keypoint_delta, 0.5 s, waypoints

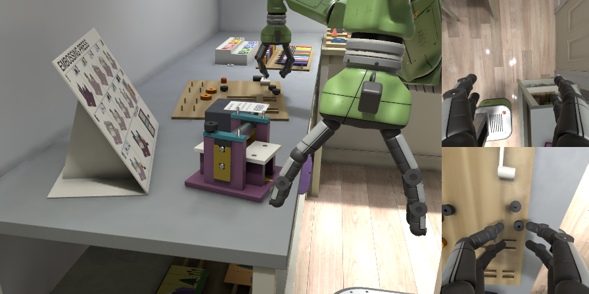R 168 350 1539, 0 100 0, 100 0 3, 36, tips 19 -26 146, 18 26 146, -18 26 147, -18 -26 147. L 139 260 488, -13 97 -21, -96 -7 28, 126, tips 18 74 147, 18 -74 147, -18 -74 147, -18 74 147. Base. Camera 1229, 0 36 93, 100 0 0

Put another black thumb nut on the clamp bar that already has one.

R510509515500501499500500506i500500500m500500500r500500500 L500500500 B500500500
